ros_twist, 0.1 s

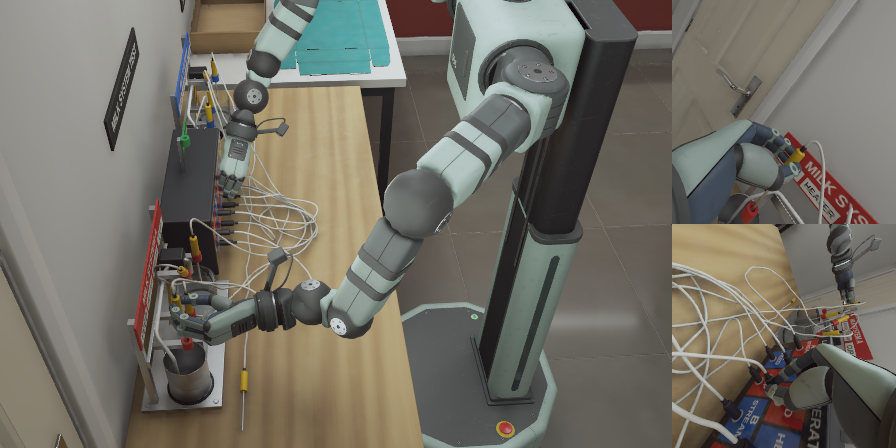R 572 -2 100, 33 -3 -94, 7 100 0, 0, tips 17 30 105, 14 48 106, 6 37 55, -8 32 50. L 619 402 218, 88 -48 -2, -48 -88 1, 8, tips 14 -31 103, 20 -51 104, 6 -51 105, -9 -37 47. Base. Camera 437 1113 1039, -6 -73 -68, -100 7 1

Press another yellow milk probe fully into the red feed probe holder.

right_twist: {linear: {x: 0.000, y: 0.000, z: 0.000}, angular: {x: 0.00, y: 0.00, z: 0.00}}
right_gripper: {position: 0.000}
right_thumb: {thumb_x: 0.000, thumb_y: 0.000, thumb_z: 0.000}
right_index: {index_x: 0.000, index_y: 0.000, index_z: 0.000}
right_middle: {middle_x: 0.000, middle_y: 0.000, middle_z: 0.000}
right_ring: {ring_x: 0.000, ring_y: 0.000, ring_z: 0.000}
left_twist: {linear: {x: -0.003, y: 0.000, z: -0.019}, angular: {x: 0.00, y: 0.00, z: 0.00}}
left_gripper: {position: 0.000}
left_thumb: {thumb_x: 0.000, thumb_y: 0.000, thumb_z: 0.000}
left_index: {index_x: 0.000, index_y: 0.000, index_z: 0.000}
left_middle: {middle_x: 0.000, middle_y: 0.000, middle_z: 0.000}
left_ring: {ring_x: 0.000, ring_y: 0.000, ring_z: 0.000}
cmd_vel: {linear: {x: 0.000, y: 0.000}, angular: {z: 0.00}}
